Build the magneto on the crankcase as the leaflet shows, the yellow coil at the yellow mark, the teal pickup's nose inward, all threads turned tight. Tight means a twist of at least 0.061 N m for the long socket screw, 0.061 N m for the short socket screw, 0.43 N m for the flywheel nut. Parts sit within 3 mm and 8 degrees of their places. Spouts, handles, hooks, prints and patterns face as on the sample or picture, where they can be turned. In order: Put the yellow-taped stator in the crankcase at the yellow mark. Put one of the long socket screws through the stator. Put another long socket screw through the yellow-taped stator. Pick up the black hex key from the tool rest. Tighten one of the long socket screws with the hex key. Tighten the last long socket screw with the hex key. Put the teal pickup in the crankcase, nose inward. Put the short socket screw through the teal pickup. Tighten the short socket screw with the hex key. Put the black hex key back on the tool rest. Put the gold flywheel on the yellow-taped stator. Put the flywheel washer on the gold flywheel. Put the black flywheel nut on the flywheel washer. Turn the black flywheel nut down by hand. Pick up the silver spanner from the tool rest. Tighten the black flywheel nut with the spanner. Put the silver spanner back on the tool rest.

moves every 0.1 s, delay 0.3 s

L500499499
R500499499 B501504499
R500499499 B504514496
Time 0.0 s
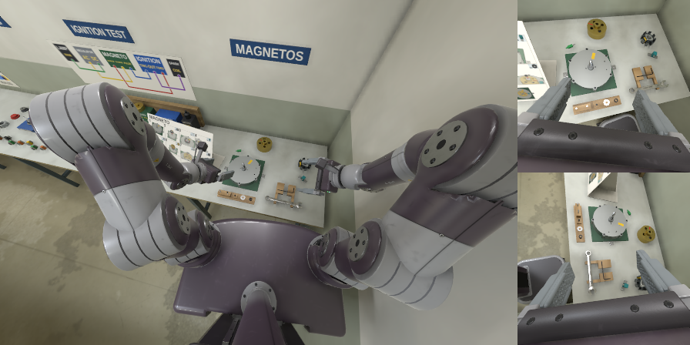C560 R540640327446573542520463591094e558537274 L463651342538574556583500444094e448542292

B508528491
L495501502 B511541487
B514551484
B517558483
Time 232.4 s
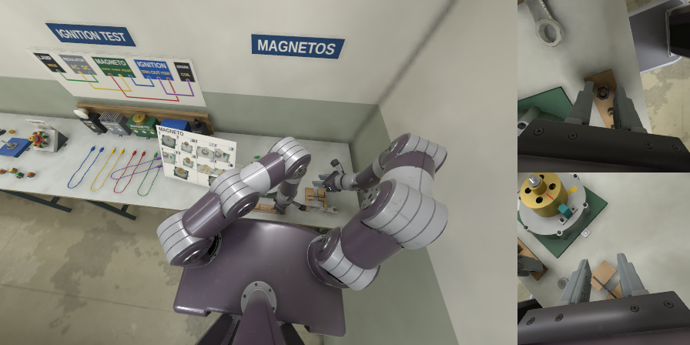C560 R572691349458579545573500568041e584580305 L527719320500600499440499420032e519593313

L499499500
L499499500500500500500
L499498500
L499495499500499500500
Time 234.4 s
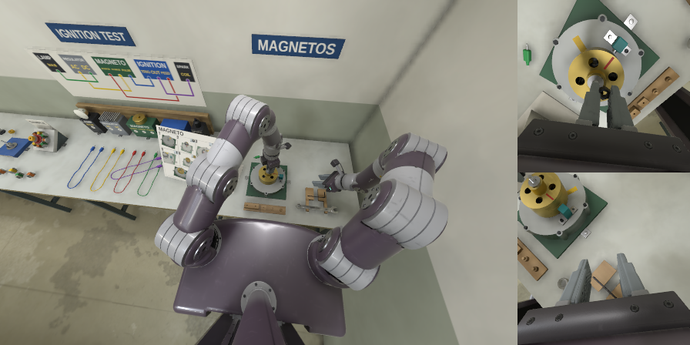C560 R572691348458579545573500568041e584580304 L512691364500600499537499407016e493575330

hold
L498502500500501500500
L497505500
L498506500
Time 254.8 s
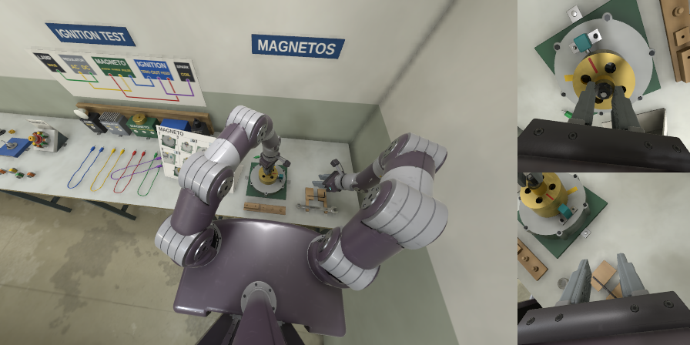C560 R572691349458579545573500568041e584580304 L511696365499600500438500421027e492582329

L499500499500465500500
L499500499500481500473
hold
hold
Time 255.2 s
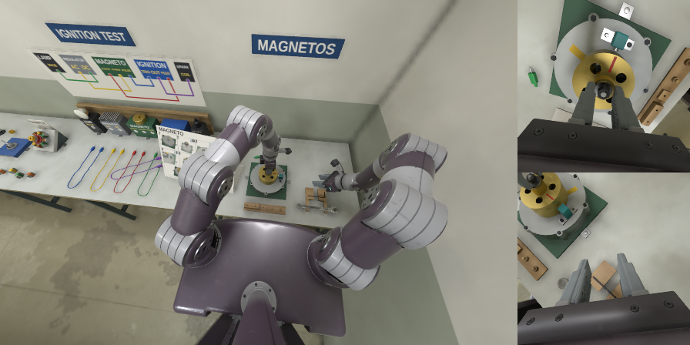C560 R572691349458579545573500568041e584580304 L511696365499600500512500401027e492582330

hold
L499499499500508499500
L499499499500522499500
L499499499501537500500
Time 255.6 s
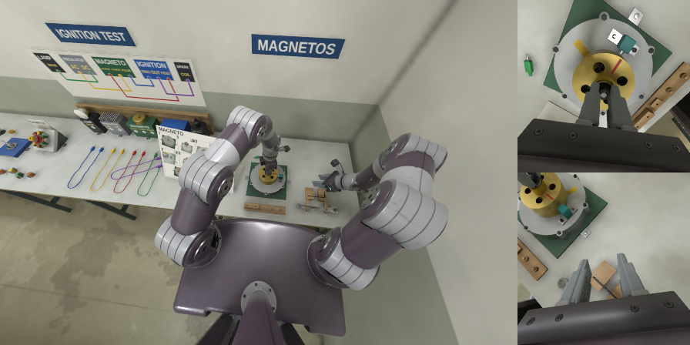C560 R572691348458579545573500568041e584580304 L511696365499600500522500403016e492582330

L499499499501550500500
L499499499500558499500
L499499499500560499500
L499499499500560500500
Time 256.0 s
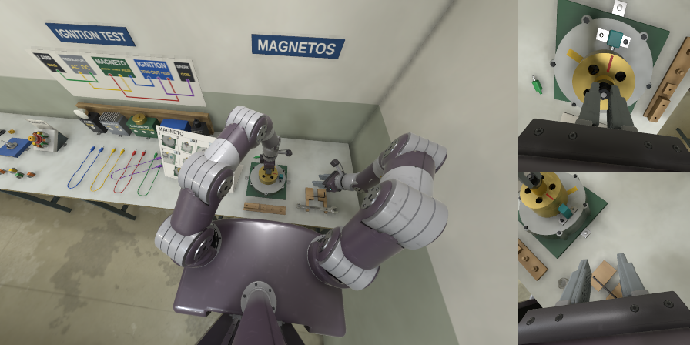C560 R572691348458579545573500568041e584580304 L511696365499600500484500401016e492582329

L499499499500561500500
L499499499500561499500
L499499499500560499500
L499499499500560500500
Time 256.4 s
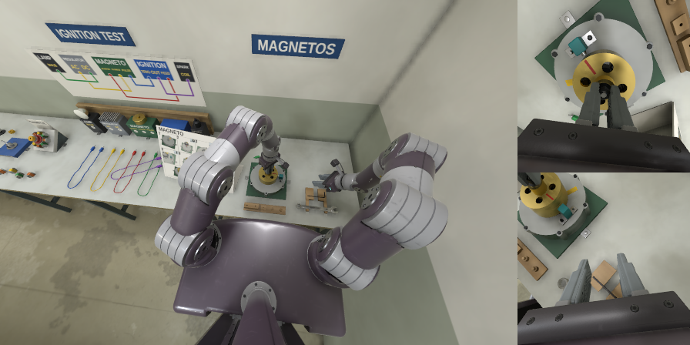C560 R572691348458579545573500568041e584580304 L511696365500600500409500457016e492582329

L499499499501561500500
L499499499501561499500
L499499499500560499500
L499499499500560500500
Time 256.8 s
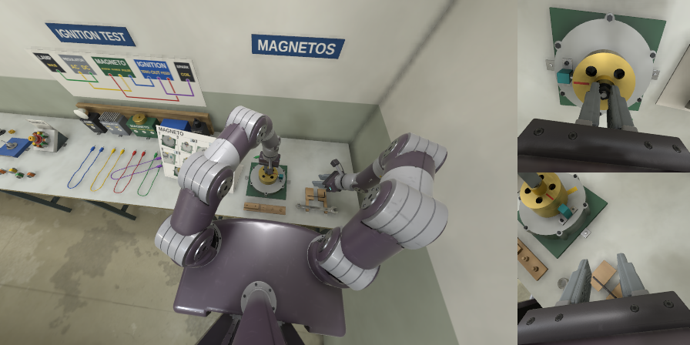C560 R572691348458579545573500568041e584580304 L511696365500600500409500542016e492582329

L499499499500561500500
L499499499500561500500
L499499499501560499500
L499499499500560499500
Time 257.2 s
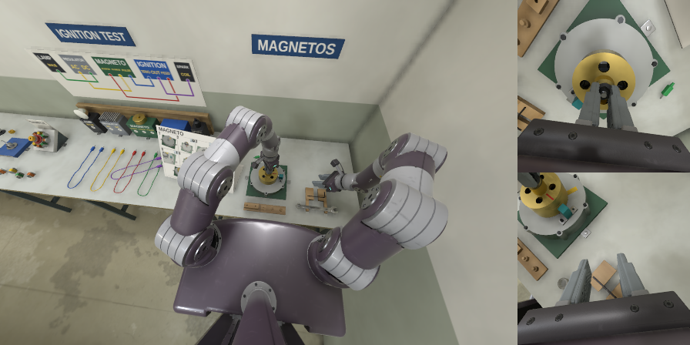C560 R572691349458579545573500568041e584580304 L511696365500600500474500597016e492582329

L499499499500560500500
L499499499501561500500
L499499499501561499500
L499499499500561499500
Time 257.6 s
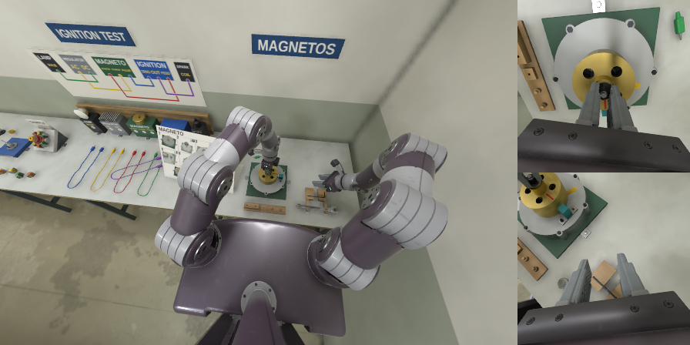C560 R572691348458579545573500568041e584580304 L511696365500600500557500582016e492582329

L499499499500560499500
L499499499500552499500
L499499499500539499500
L499499499500523499500
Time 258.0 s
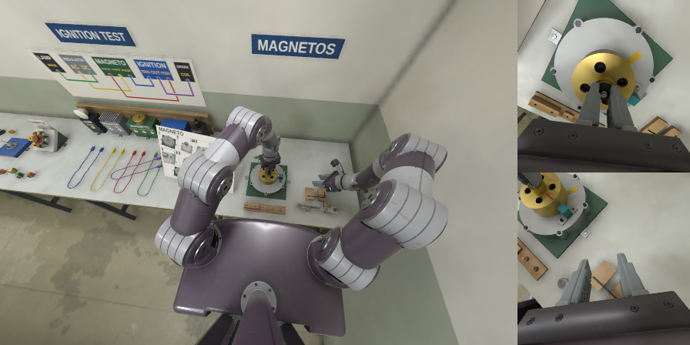C560 R572691348458579545573500568041e584580304 L511696365500600499600500509016e492583329

L499499499500510499500
hold
hold
L499499499500500500511
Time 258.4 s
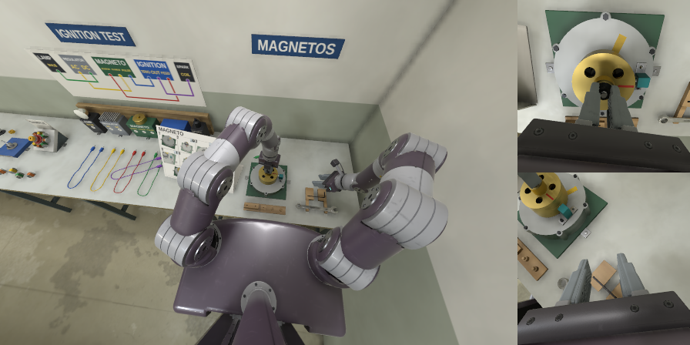C560 R572691349458579545573500568041e584580304 L511696365500600499596500471016e492583329

hold
hold
hold
L499499500500497500500
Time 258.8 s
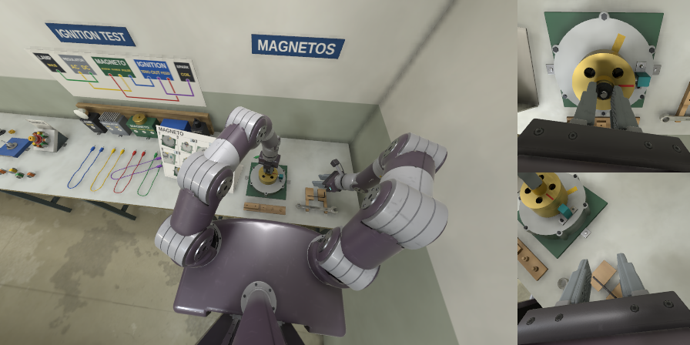C560 R572691349458579545573500568041e584580304 L511696365500600499595500470027e492583329

L499499500500483500500
L499499499500468500500
L499499498500454500500
L499499499500446500500
L499499499500443500500
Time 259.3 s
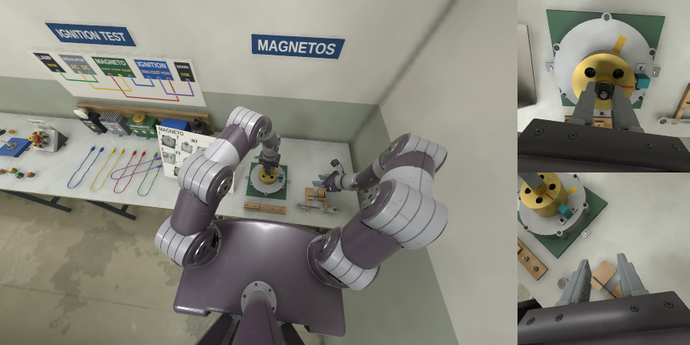C560 R572691349458579545573500568041e584580304 L511696365500600499599500486027e492583329

L499499500500442500500
L499499499500442501500
L499499499500442501500
L499499499500442500500
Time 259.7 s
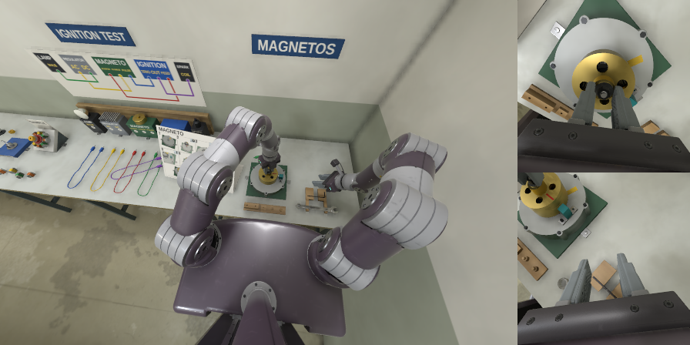C560 R572691349458579545573500568041e584580304 L511696365500600500581500559027e491582329

L499499499500442500500
L499499499500442500500
L499499500500442500500
L499499500500442500500
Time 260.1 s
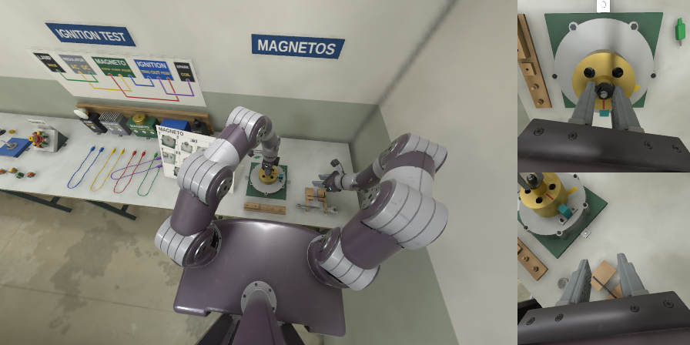C560 R572691349458579545573500568041e584580304 L511696365500600500510500599027e491582329

L499499499499442500500
L499499499499442500500
L499499499500442500500
L499499499500442500500
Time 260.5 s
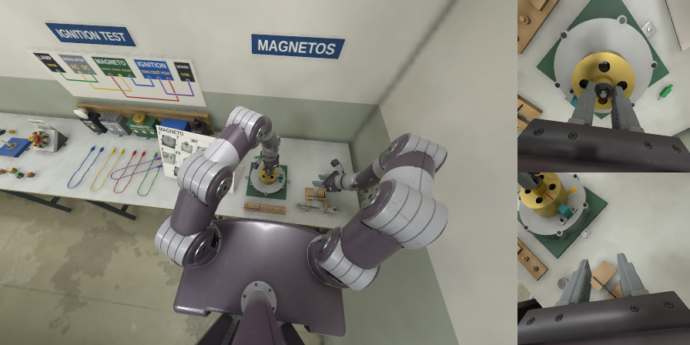C560 R572691349458579545573500568041e584580304 L511696365500600501441499581027e492582329

L499499499500442500500
L499499499500442500500
L499499499500445500500
L499499499500458500500
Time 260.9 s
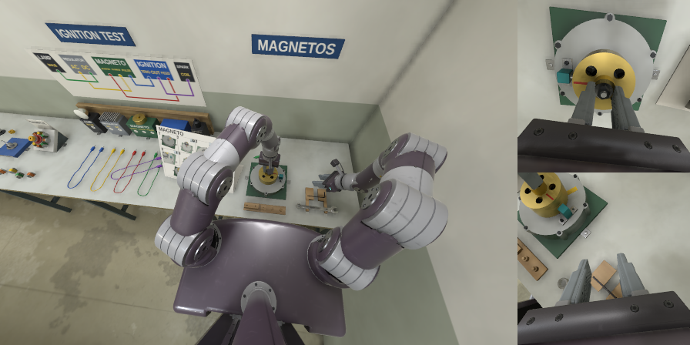C560 R572691349458579545573500568041e584580304 L511696365500600500400500500027e492582329

L499499499500474500473
L499499499500488500500
hold
hold
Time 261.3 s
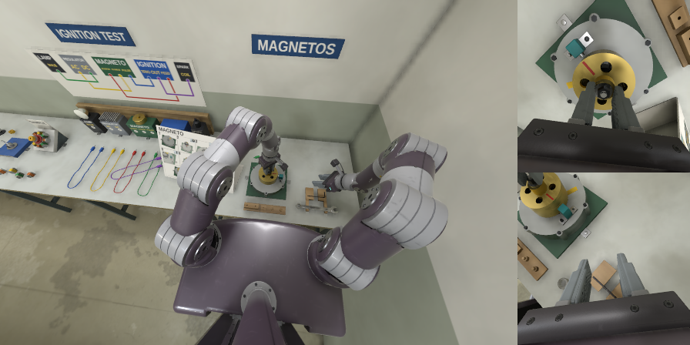C560 R572691349458579545573500568041e584580304 L511696365500600500423500437027e492582329

L499499499500502500500
L499499499500513500500
L499500499500527499500
L499500499500541499500
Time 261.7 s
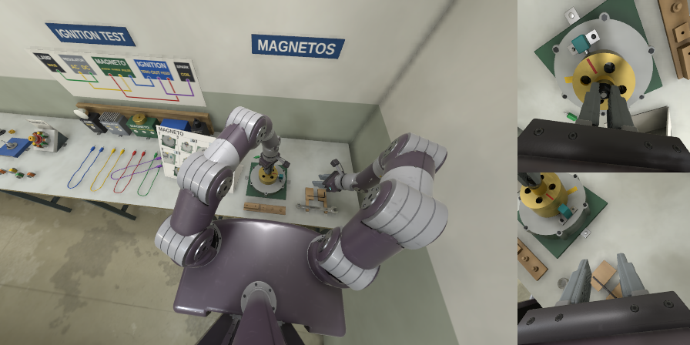C560 R572691349458579545573500568041e584580304 L511696365499600500427500432016e492582329

L499500499500551500500
L499500499501555500500
L499500499501555499500
L499500499500556500500
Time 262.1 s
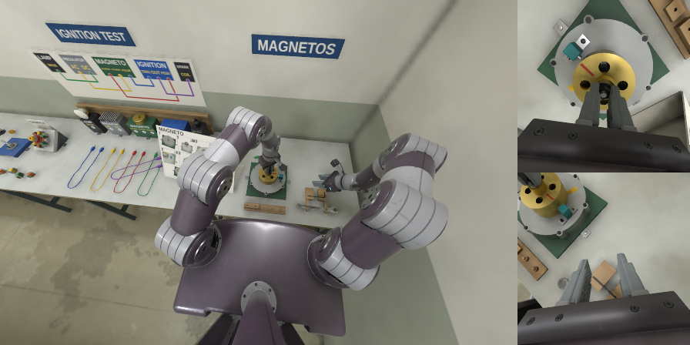C560 R572691349458579545573500568041e584580305 L511696365500600500405500470016e492583329

L499500499500556500500
L499500499500556500500
L499500499500555500500
L499500499500555499500
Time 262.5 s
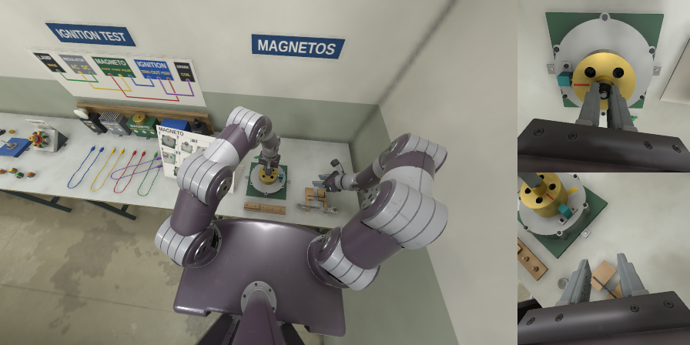C560 R572691349458579545573500568041e584580305 L511696365500600500412500548016e492582329

L499500499500556499500
L499500499500556500500
L499500499501556500500
L499500499501555499500
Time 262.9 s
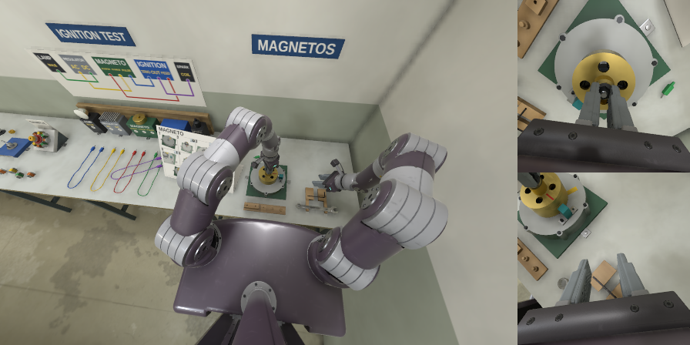C560 R572691349458579545573500568041e584580305 L511696365500600500473500596016e492583329

L499500499500555499500
L499500499500556500500
L499500499501554500500
L499500499500542499500
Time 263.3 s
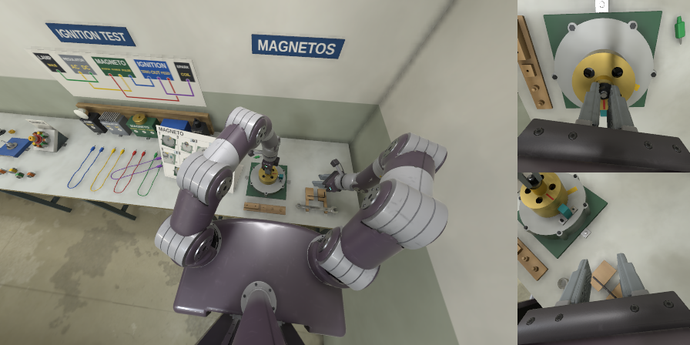C560 R572691349458579545573500568041e584580304 L511696365500600500551500586016e491583329

L499499499500528500500
L499499499500515500500
hold
hold
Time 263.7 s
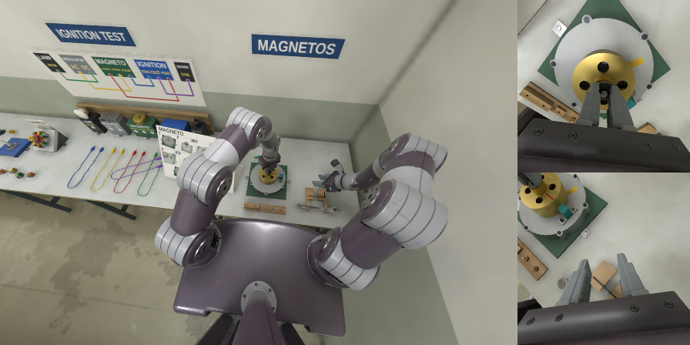C560 R572691349458579545573500568041e584580304 L511696365500600499594500535016e492583329

hold
L499499499500500500514
hold
hold
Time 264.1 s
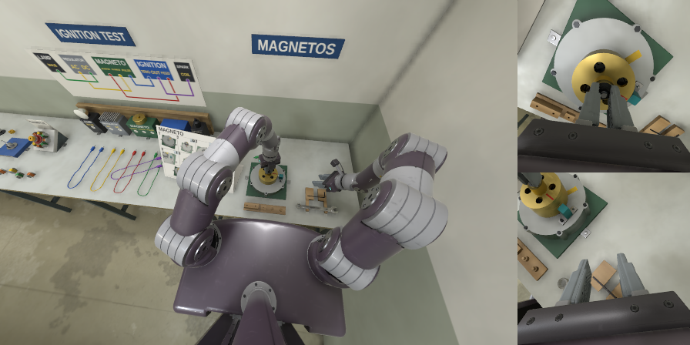C560 R572691349458579545573500568041e584580304 L511696365500600500596500528016e491583329

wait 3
R500497493500496499500 L499495499
R502498485501492499500 L499488497
R505504473500486499500 L498478490
R506514463499481499495 L497469482
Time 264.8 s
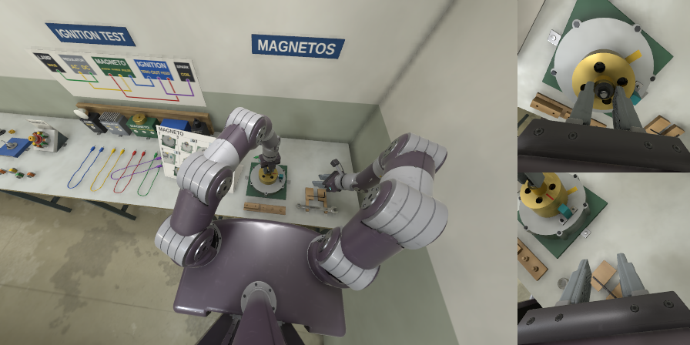C560 R572691349458579545573500568041e584580304 L511696365500600499596500528030e492583329

R506524458499476500500 L496462474
R503532459499474501500 L495459469500500499500
R499535465499473500500 L492457469502499498500
R496533473499473499500 L488456474505496497500
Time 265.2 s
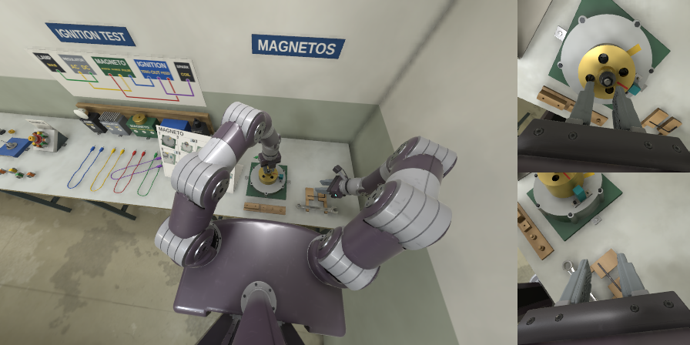C560 R575694337450580534556499583036e592584302 L511686360500600500596500528030e490571323

R494525483500479499500 L477458482508491495500
R494516490500486499500 L467461491511487492510
R496507496500493499500 L457466499514482491500
R498501498500497499500 L451471507515479491500
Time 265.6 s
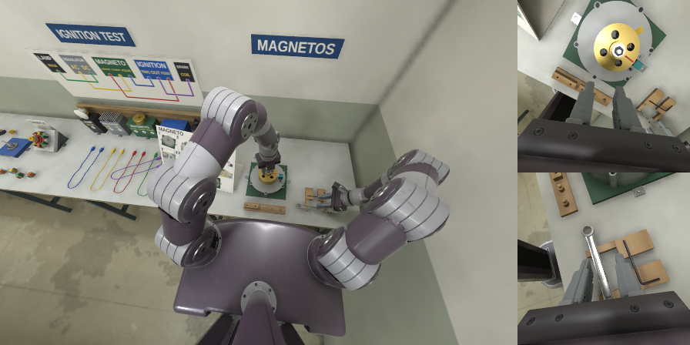C560 R574708324440579513521500598036e597597305 L507669349504600506595495531030e481553309

R499499499 L449478519516477491500
L449482530517475492500
L446486531517475493500
L441489525516475494500
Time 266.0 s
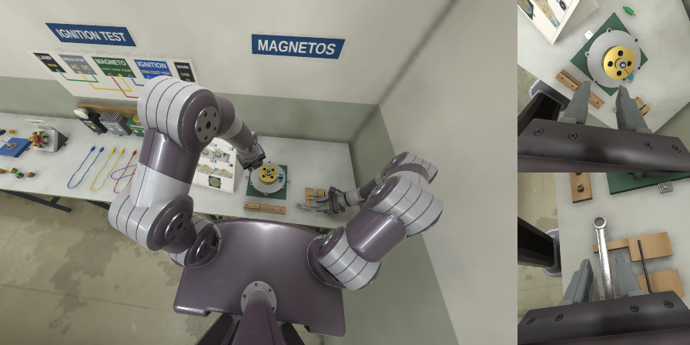C560 R574711322440580507512500599036e597598306 L490656350513595528582474551040e467543297

L437492508513476496500
L438495491510477497500
L448498473506481498500
L460501462503485499500
